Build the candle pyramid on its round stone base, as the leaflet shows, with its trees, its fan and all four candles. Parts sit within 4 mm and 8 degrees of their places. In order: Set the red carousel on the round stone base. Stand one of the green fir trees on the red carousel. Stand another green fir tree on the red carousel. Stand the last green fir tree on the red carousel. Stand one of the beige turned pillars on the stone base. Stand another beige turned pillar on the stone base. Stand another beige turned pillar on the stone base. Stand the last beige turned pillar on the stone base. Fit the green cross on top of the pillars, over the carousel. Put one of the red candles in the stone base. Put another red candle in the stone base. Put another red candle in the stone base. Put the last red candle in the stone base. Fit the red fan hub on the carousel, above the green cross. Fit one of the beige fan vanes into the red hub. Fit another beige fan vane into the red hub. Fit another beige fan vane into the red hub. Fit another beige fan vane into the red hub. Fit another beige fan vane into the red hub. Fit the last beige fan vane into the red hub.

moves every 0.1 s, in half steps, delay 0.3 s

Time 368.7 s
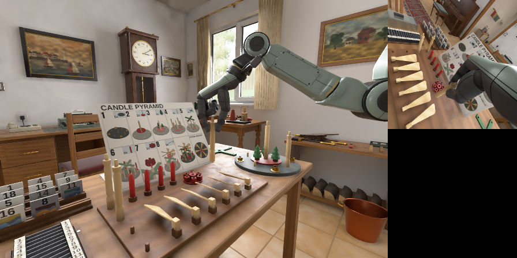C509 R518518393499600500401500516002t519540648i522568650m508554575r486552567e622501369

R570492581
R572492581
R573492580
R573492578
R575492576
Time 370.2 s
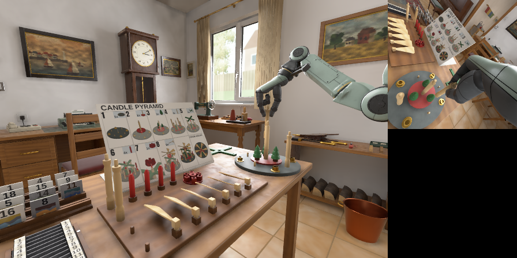C509 R582513447499600500401499516003t520540648i522568650m508554575r486552567e643503381

R500550500
R498530500
R500514498
hold
hold
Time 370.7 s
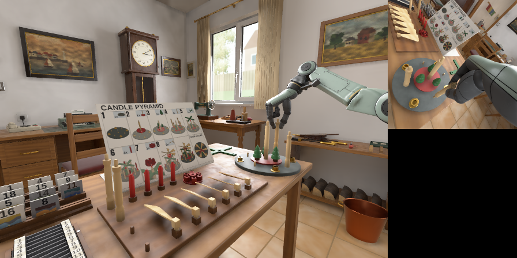C509 R593528450500600500401500516003t520540648i522568650m508554575r486552567e647504375

hold
hold
R500502500
R500506502
R500510502
R500510500
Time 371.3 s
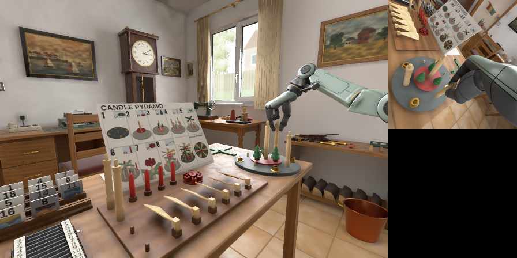C509 R592530450500600500401500516003t520540648i522568650m508554575r486552567e648505374

R500512500
R500512500
R500510500
R500510500
R500510500
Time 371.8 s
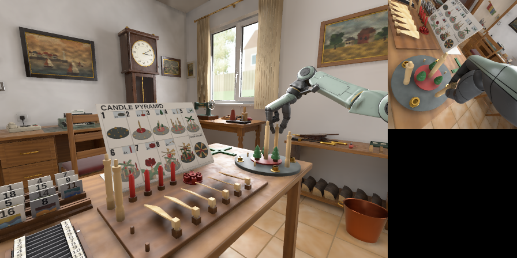C509 R592533450500600500401500516003t520540648i522568650m508554575r486552567e648505374

R500510500
R500510500
R500510500
hold
hold
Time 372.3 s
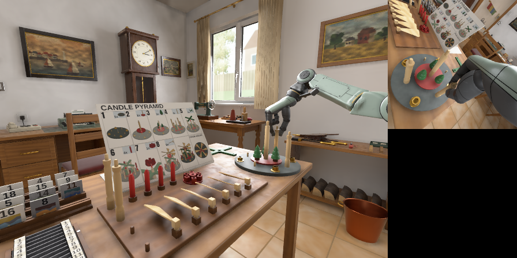C509 R592536450500600500401500516003t520540648i522568650m508554575r486552567e648505373

Rt502513496i502487495
R500500498t501504499i501496499
Rt500499500i500501500
hold
Rt500499500
Ri500501500
Ri500500499
R500490500t500497500i499503500
